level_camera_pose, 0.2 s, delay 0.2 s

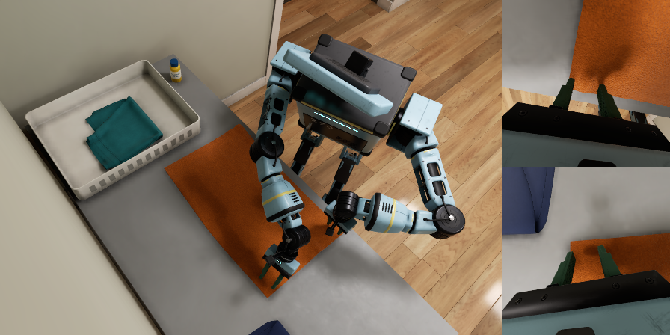R 143 1329 382, -35 83 -43, -77 0 64, 42. L 398 1332 589, 6 100 6, -65 0 76, 42. Base. Camera 1367, 5 84 53, 100 -6 0
R536832346465583457423500564042 L599833397506600506435500576042 B500500500

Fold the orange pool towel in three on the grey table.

R535837344 L600838397
